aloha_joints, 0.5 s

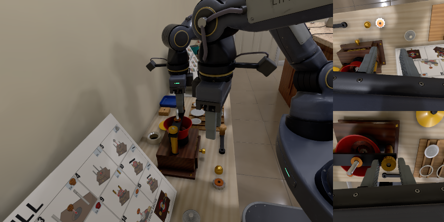R joints -25 43 3 73 -20 76 29, 516 -21 977, 0 0 -100, 10 -99 0, 35. L joints -1 12 20 100 -23 77 -163, 400 169 1031, 0 0 -100, 20 98 0, 42. Torso joints 461. Base. Camera 394 531 1285, 26 -83 -50, -96 -25 -9
[-0.025, 0.208, 0.351, 1.746, -0.405, 1.351, -2.851, 0.38, -0.444, 0.744, 0.053, 1.266, -0.354, 1.320, 0.504, 0.32, 0.461, 0.000, 0.000, 0.000]

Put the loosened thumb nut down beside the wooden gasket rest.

[-0.025, 0.208, 0.351, 1.746, -0.405, 1.351, -2.851, 0.38, -0.594, 0.751, -0.205, 1.269, -0.186, 1.286, 1.530, 0.32, 0.461, 0.000, 0.000, 0.000]
